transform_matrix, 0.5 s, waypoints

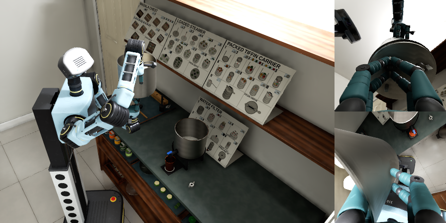R 365 -8 609, 1 30 -96, 0 -96 -30, 0, tips 18 -7 129, 19 7 131, -19 8 131, -19 -5 130. L 326 49 476, -1 1 100, 99 -11 1, 0, tips 18 7 130, 19 -8 131, -19 -8 130, -19 7 130. Base. Camera 398 -1142 1317, 9 78 -62, 100 -7 5
right matrix: 1.000 0.005 0.008 0.365 0.002 -0.955 0.296 -0.008 0.009 -0.296 -0.955 0.609; gripper: 0.000; thumb: 0.018 -0.007 0.129; index: 0.019 0.007 0.131; middle: -0.019 0.008 0.131; ring: -0.019 -0.005 0.130
left matrix: -0.115 0.993 -0.006 0.326 -0.993 -0.115 0.012 0.049 0.011 0.008 1.000 0.476; gripper: 0.000; thumb: 0.018 0.007 0.130; index: 0.019 -0.008 0.131; middle: -0.019 -0.008 0.130; ring: -0.019 0.007 0.130
base: 0.000 0.000 0.000

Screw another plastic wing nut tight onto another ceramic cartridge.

right matrix: 1.000 0.002 0.004 0.364 0.001 -0.940 0.342 -0.009 0.004 -0.342 -0.940 0.615; thumb: 0.019 0.019 0.111; index: 0.019 -0.034 0.095; middle: -0.019 -0.032 0.097; ring: -0.019 0.033 0.096
left matrix: 0.903 0.430 -0.002 0.326 -0.430 0.903 0.008 0.048 0.005 -0.006 1.000 0.474; thumb: 0.018 -0.008 0.124; index: 0.019 0.015 0.118; middle: -0.019 0.013 0.118; ring: -0.019 -0.014 0.118
